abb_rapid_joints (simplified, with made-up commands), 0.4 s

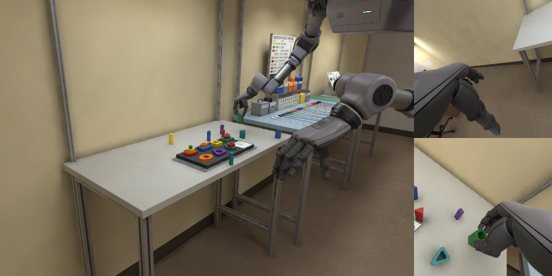R joints -47 49 90 -9 -38 106, 193 -621 973, -1 0 -100, 50 -87 0, 25, tips 15 25 124, 22 66 126, 5 66 125, -12 42 57, -28 40 51. L joints -3 20 105 22 -58 -7, 493 357 1074, 12 3 -99, -98 18 -11, 96, tips 15 12 123, 26 -105 124, 5 -106 125, -16 -106 122, -40 -102 103. Torso joints 726. Base. Camera 885 846 1340, -30 -90 -31, -95 31 2
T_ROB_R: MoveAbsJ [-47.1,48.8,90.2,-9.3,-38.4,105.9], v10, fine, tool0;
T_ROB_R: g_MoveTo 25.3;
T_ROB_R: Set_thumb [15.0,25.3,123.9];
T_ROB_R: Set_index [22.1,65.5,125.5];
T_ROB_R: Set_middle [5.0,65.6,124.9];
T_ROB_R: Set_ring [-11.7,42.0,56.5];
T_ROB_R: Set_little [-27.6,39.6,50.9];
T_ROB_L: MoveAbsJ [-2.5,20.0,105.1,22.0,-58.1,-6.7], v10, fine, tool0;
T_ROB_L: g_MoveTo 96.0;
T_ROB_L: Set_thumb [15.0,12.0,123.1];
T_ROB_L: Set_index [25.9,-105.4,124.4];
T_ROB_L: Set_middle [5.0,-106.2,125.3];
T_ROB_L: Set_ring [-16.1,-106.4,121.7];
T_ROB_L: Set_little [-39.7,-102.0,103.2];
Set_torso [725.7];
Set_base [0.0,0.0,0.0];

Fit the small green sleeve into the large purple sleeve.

T_ROB_R: MoveAbsJ [-37.0,37.0,98.1,-9.2,-42.1,77.0], v300, fine, tool0;
T_ROB_R: g_MoveTo 10.7;
T_ROB_R: Set_thumb [18.0,52.7,114.4];
T_ROB_R: Set_index [21.1,50.4,121.0];
T_ROB_R: Set_middle [5.0,52.5,119.7];
T_ROB_R: Set_ring [-11.4,41.2,57.0];
T_ROB_R: Set_little [-27.4,39.7,50.8];
T_ROB_L: MoveAbsJ [-2.5,20.0,105.1,22.1,-58.1,-6.7], v10, fine, tool0;
Set_base [0.0,-0.1,0.0];
